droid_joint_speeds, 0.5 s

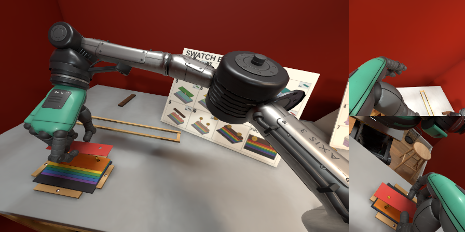R joints 129 3 -98 64 145 -97 -96, 481 85 63, -1 -2 -100, -93 36 0, 15, tips 17 26 107, 17 66 108, 6 45 63, -10 42 56, -22 41 51. L joints 123 127 -7 128 125 -94 110, 238 329 386, 80 -48 -36, -48 -87 10, 96, tips 15 12 123, 21 -106 124, 4 -106 125, -13 -107 122, -28 -104 102. Torso joints 75. Base. Head -20 14. Camera 259 -32 304, 75 -33 -57, -32 -94 13

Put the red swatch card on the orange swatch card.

[-0.14, -0.05, 0.11, -0.08, -0.15, 0.04, 0.11, 1.00, 0.000, 0.000, 0.000, 0.000, 0.000, 0.000, 0.000, 0.000, 0.000, 0.000, 0.000, 0.000, 0.000, 0.000, 0.000, 0.01, 0.00, -0.01, 0.01, 0.00, 0.00, 0.00, 0.00, 0.000, 0.000, 0.000, 0.000, 0.000, 0.000, 0.000, 0.000, 0.000, 0.000, 0.000, 0.000, 0.000, 0.000, 0.000, 0.002, 0.000, 0.000, 0.000, 0.00, 0.00]
